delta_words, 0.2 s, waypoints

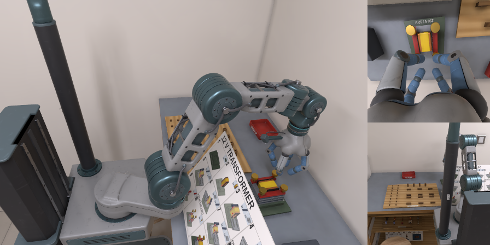R 354 610 570, 0 100 -1, 64 0 77, 33, tips 0 -26 157, 26 0 157, 0 26 158, -26 0 157. Base. Camera 764, 1 60 80, 100 -2 0

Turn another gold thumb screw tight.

R left 1 down 2 away 5 ccw 30 open 1t500500500i500500500m500501500r500500500 B500500500
